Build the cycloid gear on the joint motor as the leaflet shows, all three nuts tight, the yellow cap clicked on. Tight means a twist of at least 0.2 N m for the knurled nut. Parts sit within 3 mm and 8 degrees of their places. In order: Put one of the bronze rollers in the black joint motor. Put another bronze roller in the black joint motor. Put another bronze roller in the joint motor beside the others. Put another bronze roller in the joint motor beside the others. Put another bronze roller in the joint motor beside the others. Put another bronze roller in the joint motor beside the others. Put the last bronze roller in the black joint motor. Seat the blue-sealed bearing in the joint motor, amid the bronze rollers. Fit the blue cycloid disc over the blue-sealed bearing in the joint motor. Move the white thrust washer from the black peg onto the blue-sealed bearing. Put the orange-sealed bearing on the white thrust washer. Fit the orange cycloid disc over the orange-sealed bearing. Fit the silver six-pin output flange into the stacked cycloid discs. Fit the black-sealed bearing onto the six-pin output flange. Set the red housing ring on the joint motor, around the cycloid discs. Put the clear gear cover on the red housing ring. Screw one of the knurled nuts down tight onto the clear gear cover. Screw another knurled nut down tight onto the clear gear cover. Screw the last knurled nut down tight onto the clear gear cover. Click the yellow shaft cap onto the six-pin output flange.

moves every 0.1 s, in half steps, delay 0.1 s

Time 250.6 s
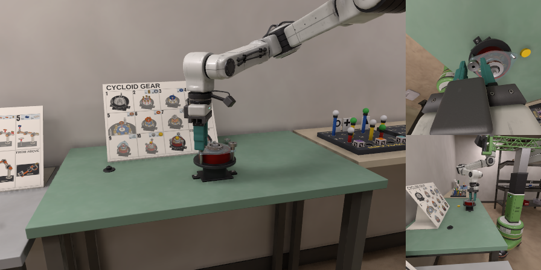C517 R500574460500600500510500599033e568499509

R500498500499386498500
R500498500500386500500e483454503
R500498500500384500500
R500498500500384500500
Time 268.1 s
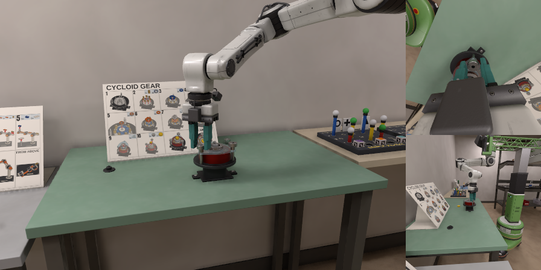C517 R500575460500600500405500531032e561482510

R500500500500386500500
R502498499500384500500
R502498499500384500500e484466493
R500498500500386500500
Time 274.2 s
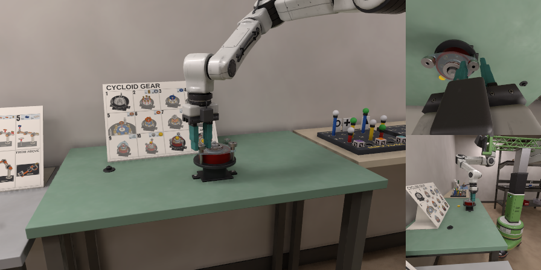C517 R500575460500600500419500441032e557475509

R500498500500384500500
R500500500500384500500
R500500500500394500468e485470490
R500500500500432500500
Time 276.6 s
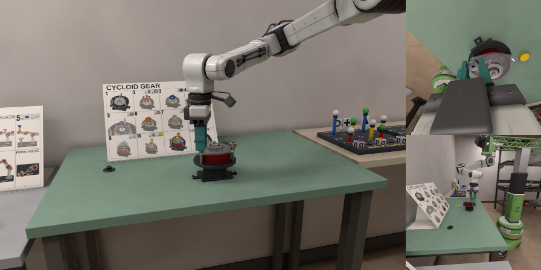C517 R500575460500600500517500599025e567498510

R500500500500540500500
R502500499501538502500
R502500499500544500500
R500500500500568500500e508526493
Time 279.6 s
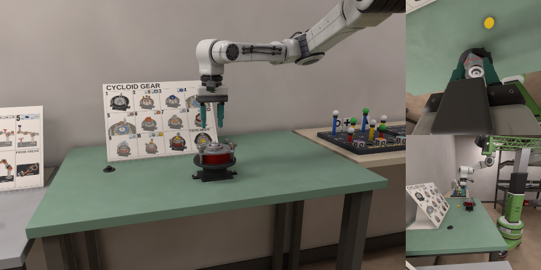C517 R509565488500600501598500519044e589505513

R532504597500462500500
R533504596500460500500
R534504596500460500500
R533504594500460500500e530472508
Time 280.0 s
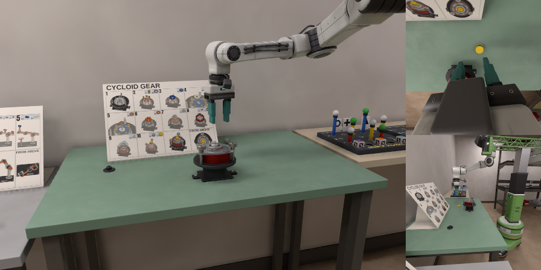C517 R516566508500600500589500546044e600500516

R531502595502460499500
R531504595500460500500
R530506589500460500500
R527510581500460500500
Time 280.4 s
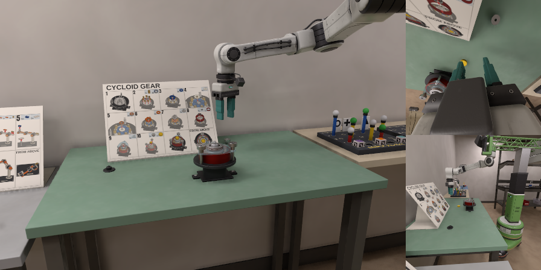C517 R521567526500600500574500567044e606495517

R521514571502460499500e504486502
R516518560502462499500
R509522548500460500500
R506526538500460500500
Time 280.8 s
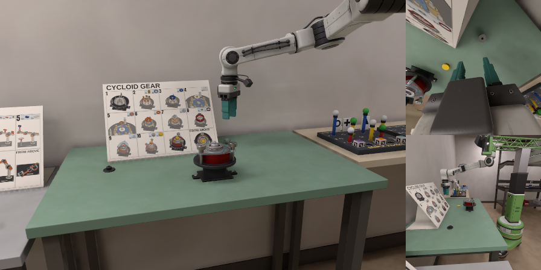C517 R526571542500600500550500587044e607493518

R501532527500460500500
R497534520501462502500
R496536514501462502500
R495538512502460499500e480508497
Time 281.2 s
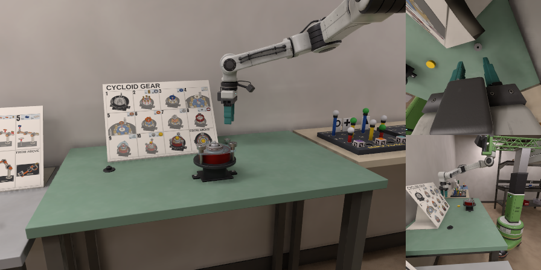C517 R526577548500600500523500597044e604495517

R495538512502460499500
R493536513500462500500
R495534512500464500500
R496530509500466500500
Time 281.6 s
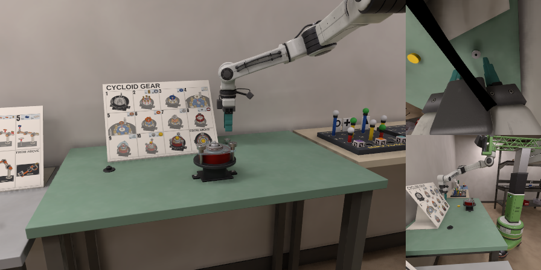C517 R525586551500600500494500600044e600498517

R498524508500474500500
R498516505501484502500
R498508501501492502500
R500502500
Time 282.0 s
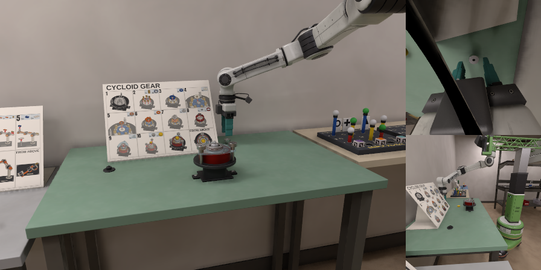C517 R525590552500600500478500597044e597501516

hold
hold
R501516502
R502534503
R503540501e485516494
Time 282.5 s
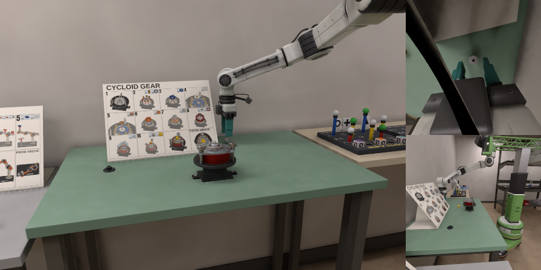C517 R525591552499600500477500597044e596501515

R502530499502500499460
R500516500502500499460
R499506498499500498460
hold
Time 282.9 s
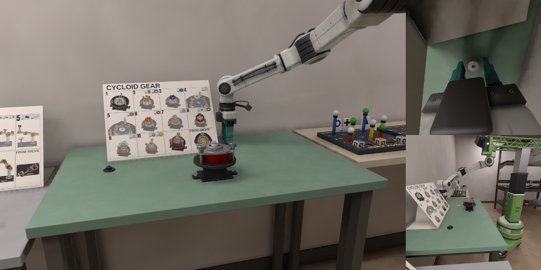C517 R525598553500600500477500597044e594504514

R500498500500500500460
R501498502500500500466
hold
hold
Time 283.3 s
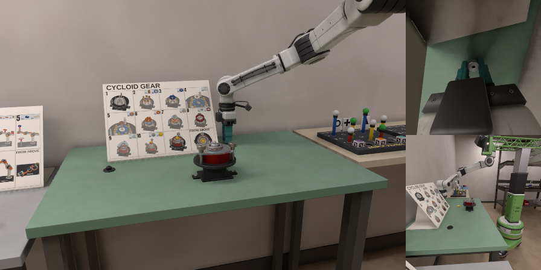C517 R525598553500600500477500597025e593504514

hold
hold
R501476497
R502450496
R509420495500496500500
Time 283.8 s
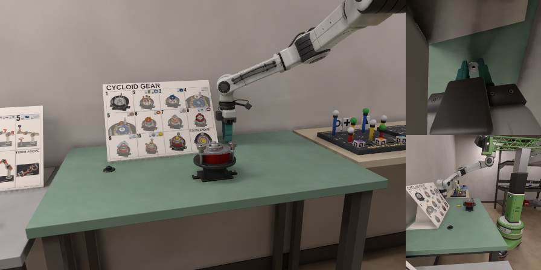C517 R525595552501600500477500597025e594504514

R515404489500494500500e545442518
R523398480500490500500e554436518
R528404468498486501500e558440513
R517420445498484501500e546452508
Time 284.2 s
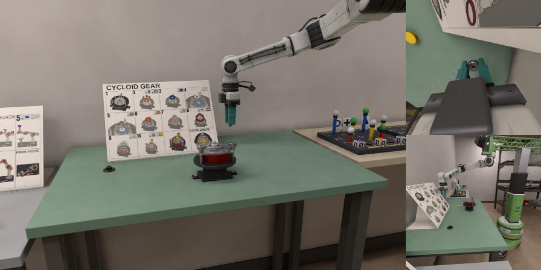C517 R529576549500600501472499596025e603493518

R500436422499484498500e530462504
R481460405499488498500e508478502
R469478400497490499500e488490502
R458492397498492501500e473502501
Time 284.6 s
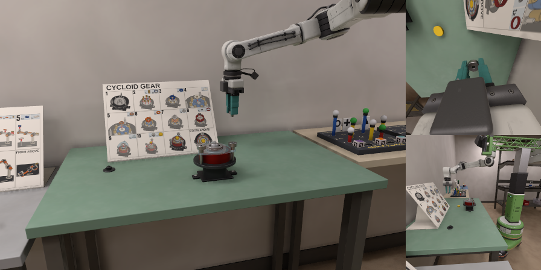C517 R528564533500600501463499593025e610485519

R456498398500494500500e462506501
R456500398500494500500
R456500401500494500500
R456498401500494500500
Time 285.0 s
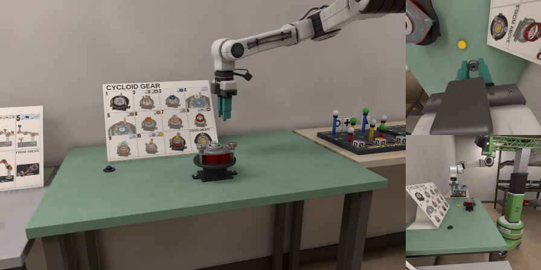C517 R519564512500600501458499591025e603485519

R456500401497494499500
R459500406498494501500e440512492
R462504416500494500500e442508491
R474514437500496500500e453512490
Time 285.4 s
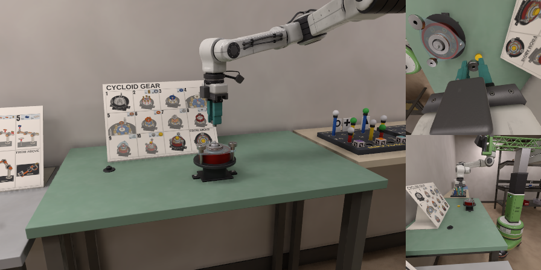C517 R510564492500600500454500589025e591489518

R483526457
R491532480
R495530491500498500500
R499520498
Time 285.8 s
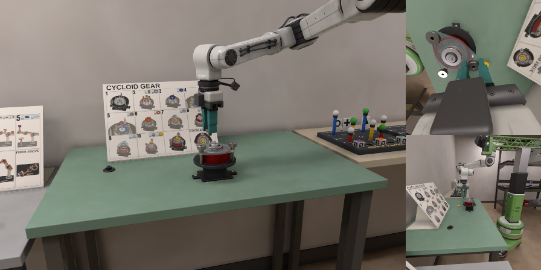C517 R506569484501600500453500588025e584492516

hold
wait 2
R502500499
R502502499
R502506499
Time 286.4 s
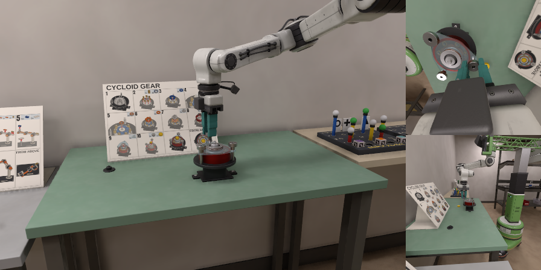C517 R506571484500600500452500588025e584494516

R500508500
R500510500
R500510500
R500508500
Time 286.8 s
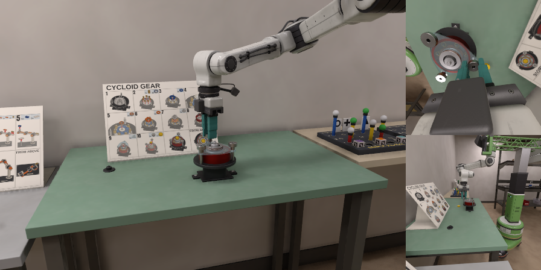C517 R506573484500600500452500588025e584495515

hold
hold
R500500500500542500500
R500500500501582502500e510530494
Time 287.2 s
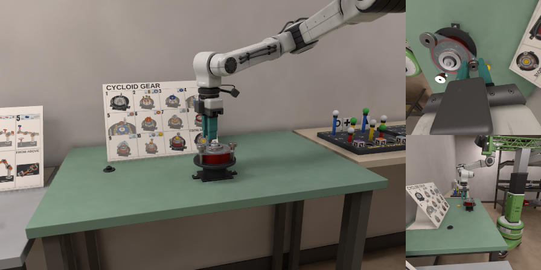C517 R506574484500600500455500589025e584496515

R500500500501600502500
R500500500500600500500e511536491
R500500500500600500500
R500500500500600500500
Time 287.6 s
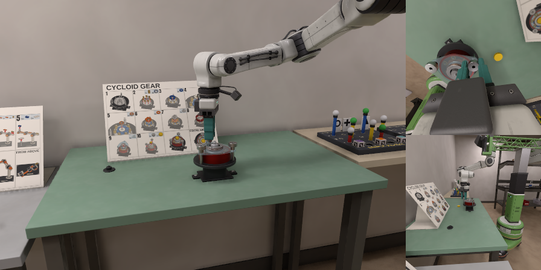C517 R506574484500600500524500597025e586503514

R500500500500600500500e510540485
R500500500500600500500
R500500500500600500500e508540482
R500500500501602502500
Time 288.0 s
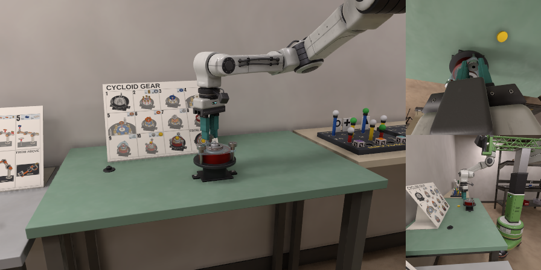C517 R506574484500600500583500556025e588511510

R500500500501602502500e506542478
R500500500500600500500
R500500500500600500500
R500500500500594500500e503540473
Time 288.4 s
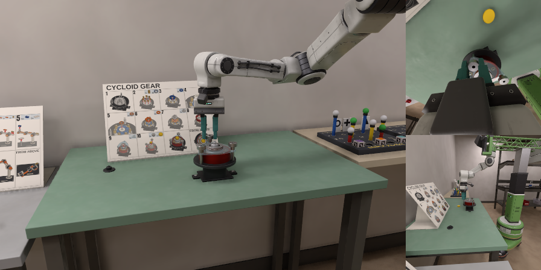C517 R506574484500600500599500486025e589520506

R500500500500560500500
hold
hold
hold
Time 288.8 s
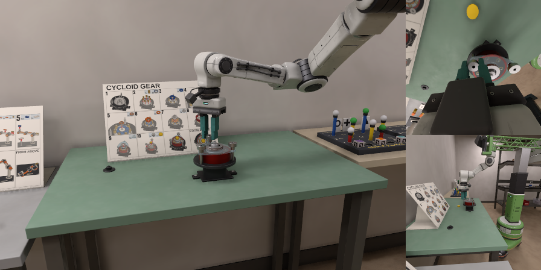C517 R506574484500600500588500452025e589526502

R500500500500502500510
R500500500500496500508
R500500500500458500500
R500500500500418500500e499462526
R500500500500398500500
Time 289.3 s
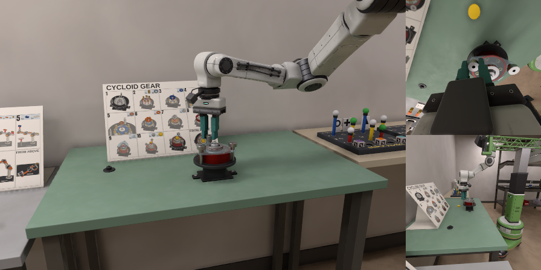C517 R506574484500600500593500462025e589525503

R499500498500396500500e496450530
R499498498500396500500
R500498500500394500500
R502500499499394498500e493456520
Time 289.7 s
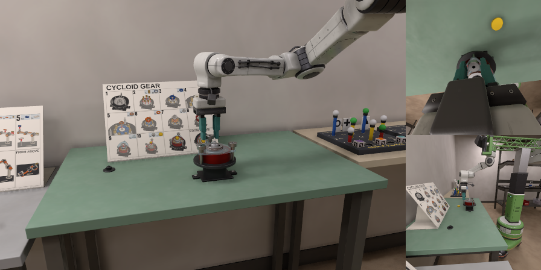C517 R506574484500600501594500535033e588515509

R500498500498394501500
R500498500498396501500e492454518
R500500500500396500500
R500500500500394500500
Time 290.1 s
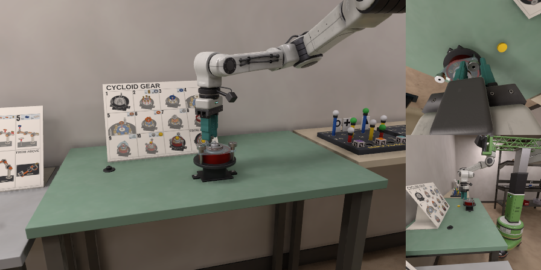C517 R506574484500600500542500591033e587506513

R500498500500394500500e488456511
R500498500500396500500
R500498500500396500500
R502500499499394498500e485462506
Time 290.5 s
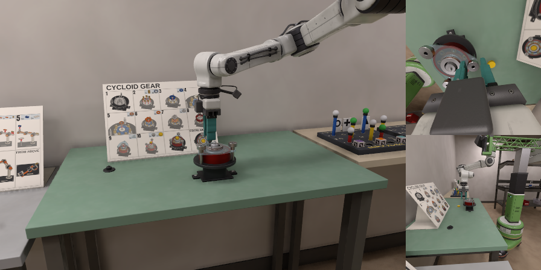C517 R506574484500600500468500595033e584497515

R502498499500394500500
R500498500500394500500
R500500500500394500500e486464503
R499500498500396500500
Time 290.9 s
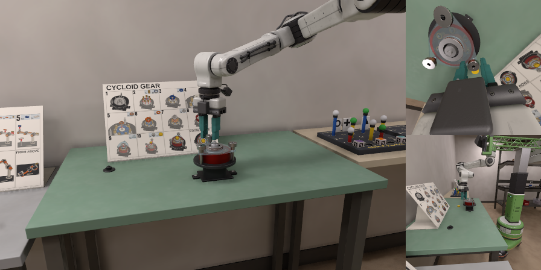C517 R506574484500600500411500546033e582490516

R500498500500396500500
R500498500500394500500e484466500
R500500500500394500500
R500500500500396500500
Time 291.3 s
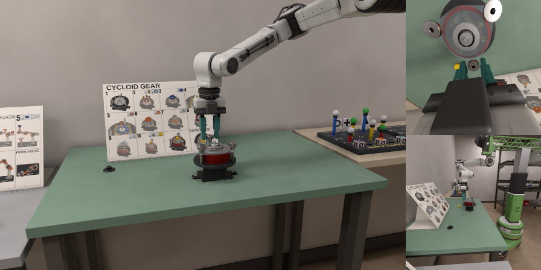C517 R506574484500600500404500471033e579482516

R500500500500402500467e486470499
R500498500500436500500
R502498499500480500500
R500498500500538500500
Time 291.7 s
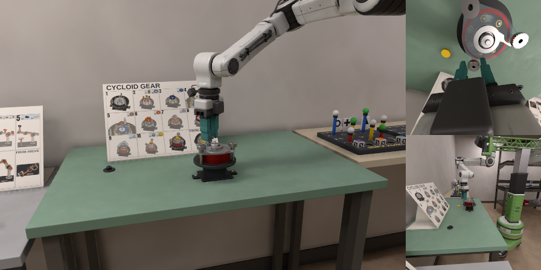C517 R506574484500600501441500419033e576477516

R500500500500582500500
R500500500500602500500e514530501
R500500500500606500500
R500500500500606500500e513532499
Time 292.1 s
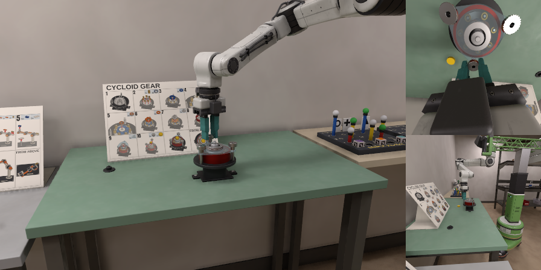C517 R506574484500600500411500454025e578481517

R500500500500604500500
R500500500500604500500e513528499
R500500500500606500500
R500500500500606500500
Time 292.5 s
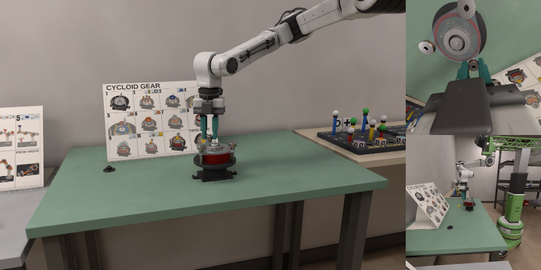C517 R506574484500600500404500528024e581488516

R500500500500606500500e513536495
R500500500500606500500
R500500500500606500500
R500500500500606500500e511538491
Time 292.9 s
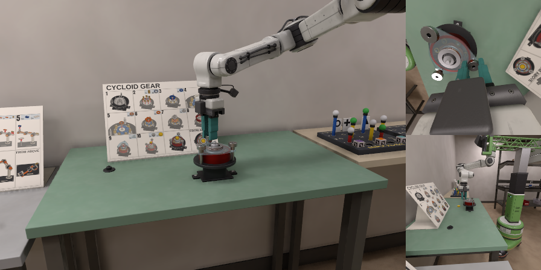C517 R506574484500600500443500582024e584495515

R500500500500604500500
R500500500500604500500
R500500500501606502500e509540488
R500500500501606502500
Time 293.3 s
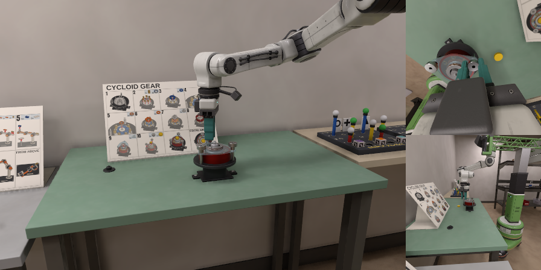C517 R506574484500600500525500597024e586504513

R500500500500606500500
R500500500500606500500e505542481
R500500500500604500500
R500500500500604500500
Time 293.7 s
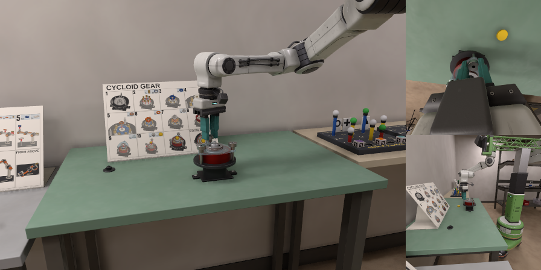C517 R506574484500600500585500552024e588513510

R500500500500606500500e504546475
R500500500500606500500
R500500500502598499510
R500500500502564499508e499526482
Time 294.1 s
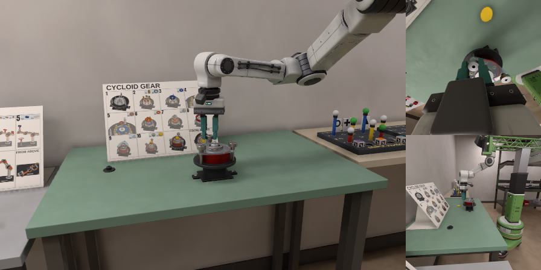C517 R506574484500600500598500478024e589523504

R500500500500520500500
R500500500500462500500
R500500500500418500500e498462524
R500498500500398500500
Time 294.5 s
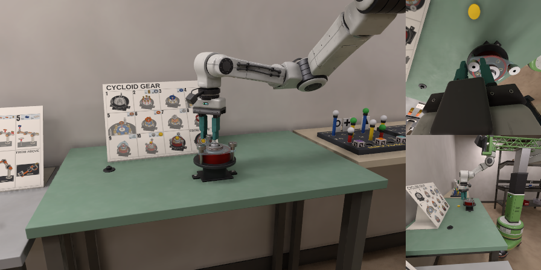C517 R506574484500600500593500462033e589525503

R502498499500394500500e495450528
R501500497500394500500
R500498500500396500500e492452523
R500498500497396499500
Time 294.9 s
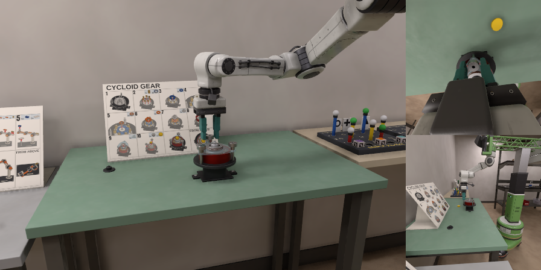C517 R506574484500600501593500536032e589515509

R500498500499394498500
R500500500500394500500e489456518
R500500500500394500500
R500498500500396500500
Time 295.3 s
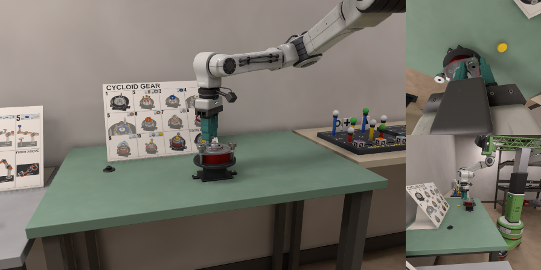C517 R506574484500600500542500591032e587505513

R499498498500396500500e490460510
R502500499499394498500
R500500500499394498500e487456510
R500500500500396500500
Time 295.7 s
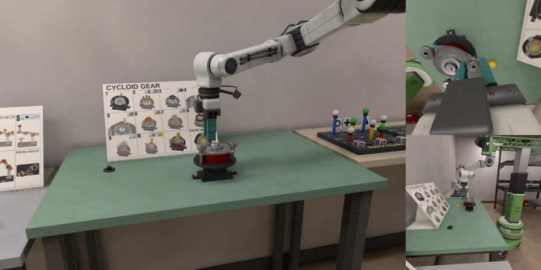C517 R506574484500600500468500595032e584497515

R500498500500396500500
R502498499500394500500e486464503
R500498500498394501500
R500500500498394501500e485464502
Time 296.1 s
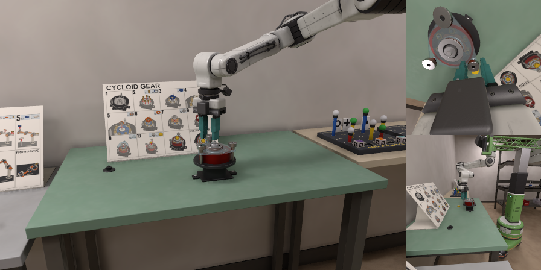C517 R506574484500600501411500546032e581489516

R500500500500396500500
R500498500500396500500
R502498499500394500500e486470499
R500498500500394500500
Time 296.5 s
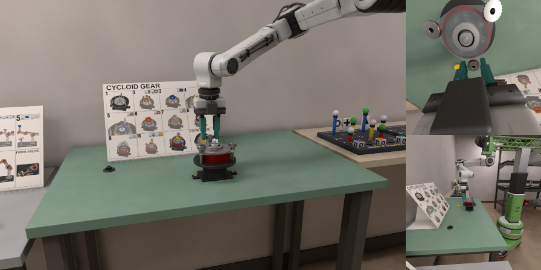C517 R506574484500600500402500481032e579482516

R500498500500402500467
R500500500500436500500e490482499
R500500500500474500500
hold
